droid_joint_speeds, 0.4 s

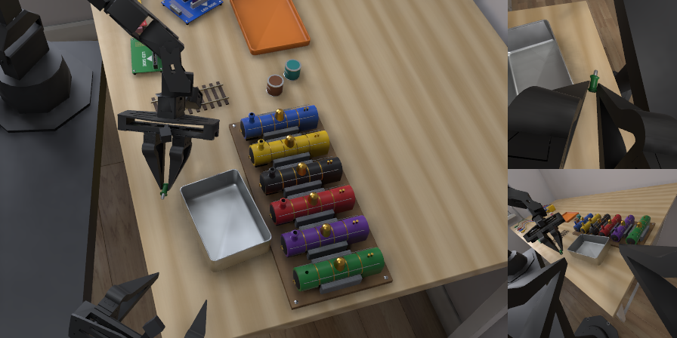R joints 56 -3 121 -15 -8 -162, 334 -54 167, 49 79 -36, 83 -55 -6, 66. L joints 31 1 121 50 52 72, 315 176 64, -9 -65 -76, -96 27 -12, 10. Camera 373 -317 836, 9 55 -83, 100 -8 5

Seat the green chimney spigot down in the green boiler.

[0.00, 0.00, 0.00, 0.00, 0.00, 0.00, 0.00, 0.01, 0.32, -0.46, -0.02, 0.11, -1.21, 0.92]
